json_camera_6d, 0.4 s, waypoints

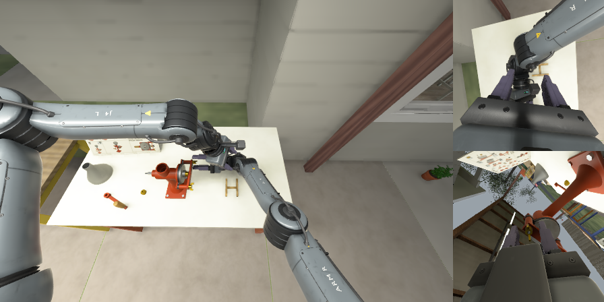R -149 53 722, -100 0 0, 0 94 35, 44. L 15 34 579, 41 35 84, -27 93 -26, 57. Base. Camera 830, 0 -53 -85
{"right": {"position": [-0.149, 0.053, 0.722], "rotation": [0.000, -0.354, 0.935, -0.004, 0.935, 0.354], "gripper": 0.044}, "left": {"position": [0.015, 0.034, 0.579], "rotation": [0.872, 0.121, -0.474, -0.269, 0.928, -0.257], "gripper": 0.057}, "base": [0.000, 0.000, 0.000]}

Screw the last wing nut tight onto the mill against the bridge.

{"right": {"position": [-0.149, 0.053, 0.722], "rotation": [0.000, -0.706, 0.708, -0.004, 0.708, 0.706], "gripper": 0.044}, "left": {"position": [0.015, 0.034, 0.579], "rotation": [0.872, 0.121, -0.474, -0.269, 0.928, -0.257], "gripper": 0.057}, "base": [0.000, 0.000, 0.000]}
